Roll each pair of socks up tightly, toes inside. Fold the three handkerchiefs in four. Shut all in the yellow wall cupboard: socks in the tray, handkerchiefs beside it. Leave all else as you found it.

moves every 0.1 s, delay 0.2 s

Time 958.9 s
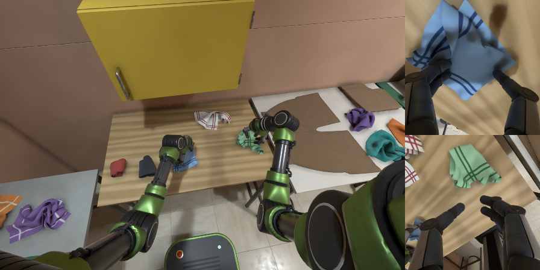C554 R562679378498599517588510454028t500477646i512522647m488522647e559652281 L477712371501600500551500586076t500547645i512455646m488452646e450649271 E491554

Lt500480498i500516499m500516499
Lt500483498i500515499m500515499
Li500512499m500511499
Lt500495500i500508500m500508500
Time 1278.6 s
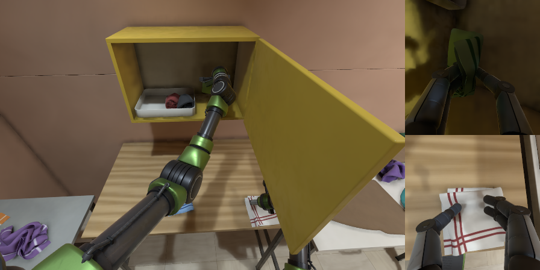C539 R567691362507585552599487507040t500471646i512528647m488528647e559663254 L515584458496547588498412547000t500510647i512493648m488493648e483607328 E507539

hold
hold
hold
L499502497498500499500
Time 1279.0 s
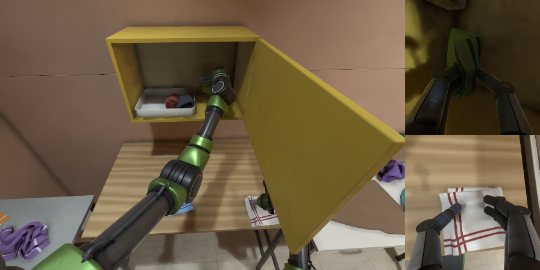C539 R567690362507585552599487507040t500471646i512528647m488528647e559663254 L515584459496547588498412547000t500510647i512493648m488493648e483606328 E507539

L499505495495500499500
L499508494494500499500
L499508493493500500500
L499509493492500500500
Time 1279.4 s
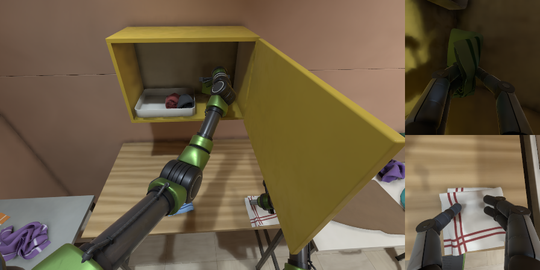C539 R567690362507585552599487507040t500471646i512528647m488528647e559663254 L515585458496548587498413548000t500510647i512493648m488493648e483606328 E507539

L499509492492500500500
L499509491491500499500
L499510490491500499500
L499510490491500499500
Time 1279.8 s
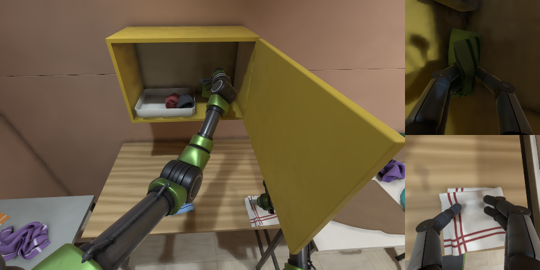C539 R567690362507585552599487507040t500471646i512528647m488528647e559663254 L515588456496556583498417556000t500509647i512493648m488493648e483606328 E507539

L500510490491500500500
L500510490490500500500
L500510490490500500500
L499510491490500499500
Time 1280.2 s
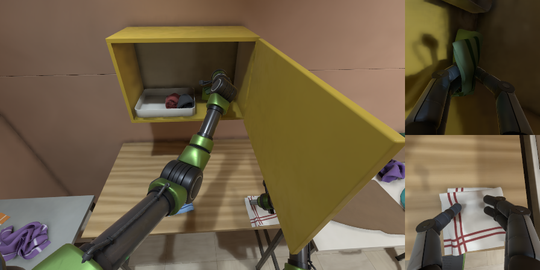C539 R567690362507585552599487507040t500471646i512528647m488528647e559663254 L515592453497564577497423564000t500509647i512492648m488493648e483607328 E507539

L499509491491500499500
L499506493493500500500
hold
hold
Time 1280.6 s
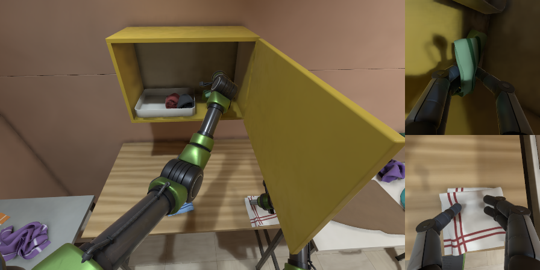C539 R567690362507585552599487507040t500471646i512528647m488528647e559663254 L515596451497572569497431572000t500509647i512492648m488493648e483606329 E507539

hold
hold
hold
L498503497497500499500
L499506494494500499500
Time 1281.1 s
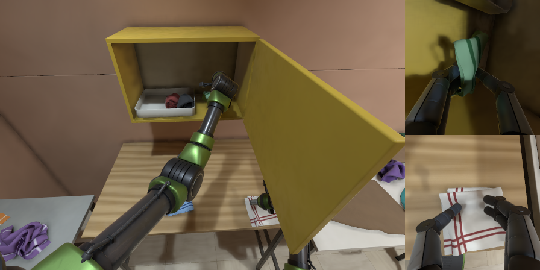C539 R567690362507585552599487507040t500471646i512528647m488528647e559663254 L515597450497574567497433574000t500509647i512492648m488493648e483605329 E507539

L499508493491500499500
L499509492490500500500
L499508492490500500500
L499508492490500499500
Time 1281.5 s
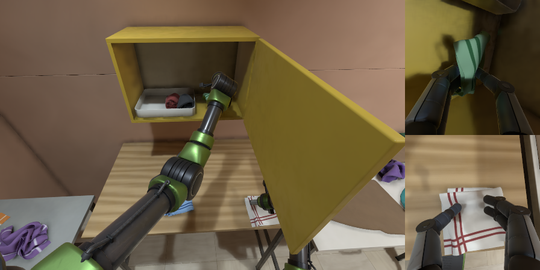C539 R567690362507585552599487507040t500471646i512528647m488528647e559663254 L515599448497579562496438579000t500509647i512492648m488493648e483604329 E507539

L499507493491500499500
L499507493491500499500
L499506493491500500500
L499506493491500500500
